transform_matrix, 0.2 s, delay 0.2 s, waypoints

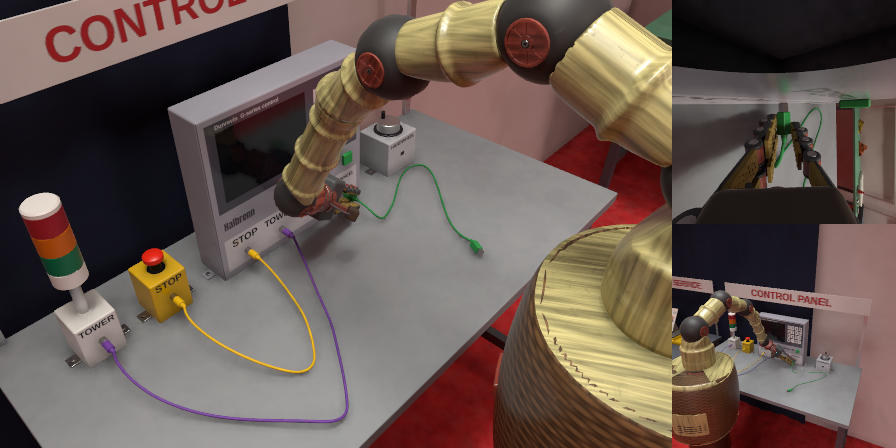R 596 -498 906, -12 -82 -56, -23 -53 82, 19. Base. Camera 222 556 1735, 28 -72 -63, -94 -35 -2
matrix: 0.967 -0.226 -0.118 0.596 -0.224 -0.529 -0.818 -0.498 0.122 0.818 -0.562 0.906; gripper: 0.019
base: 0.000 0.000 0.000

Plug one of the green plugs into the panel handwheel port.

matrix: 0.967 -0.226 -0.114 0.600 -0.221 -0.530 -0.819 -0.501 0.125 0.817 -0.562 0.907; gripper: 0.000
base: 0.001 0.001 0.000
